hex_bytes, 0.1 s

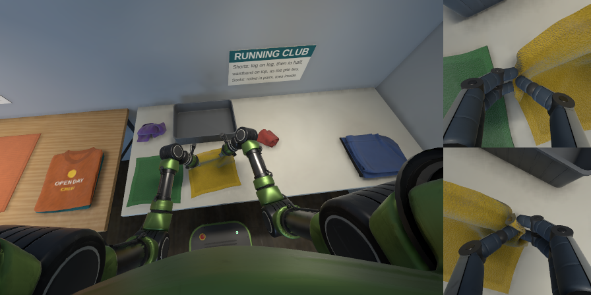R 28 844 445, -11 93 36, 80 -14 58, 0, tips 0 -6 141, 12 8 144, -12 8 145. L -163 859 384, -10 93 34, 94 20 -27, 0, tips 0 6 141, 12 -7 144, -12 -9 144. Base. Camera 1739, 0 87 48, 100 0 0

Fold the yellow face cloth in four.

7B77DE7DC7E5854823FFF8008008008008008008008008007CF81B7D482D8517FCFFF800800800800800800800800800800800800
